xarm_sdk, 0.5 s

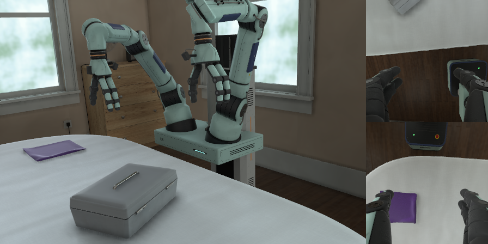R 612 43 190, 0 0 -100, 0 100 0, 152, tips 0 -92 177, 15 90 178, -15 90 178. L 428 464 230, 4 11 -99, -4 -99 -11, 127, tips 0 76 177, 15 -73 178, -15 -73 178. Camera 1225 1332 433, -60 -76 -24, -78 63 -5
right.set_servo_cartesian([612.4, 43.5, 190.1, -180.0, 0.0, -180.0])
right.set_gripper_position(850)
right.move_thumb(0.0, -91.7, 176.7)
right.move_index(15.2, 90.1, 178.2)
right.move_middle(-15.2, 90.1, 178.2)
left.set_servo_cartesian([427.6, 464.0, 230.4, -173.8, -1.8, -2.4])
left.set_gripper_position(709)
left.move_thumb(0.0, 76.3, 177.0)
left.move_index(15.2, -73.3, 178.4)
left.move_middle(-15.2, -73.3, 178.4)

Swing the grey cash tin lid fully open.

right.set_servo_cartesian([612.3, 43.4, 190.3, -180.0, 0.0, -180.0])
left.set_servo_cartesian([541.3, 459.7, 198.2, -161.7, -5.8, -7.5])
left.set_gripper_position(532)
left.move_thumb(0.0, 62.5, 177.1)
left.move_index(15.2, -52.4, 178.4)
left.move_middle(-15.2, -52.4, 178.4)
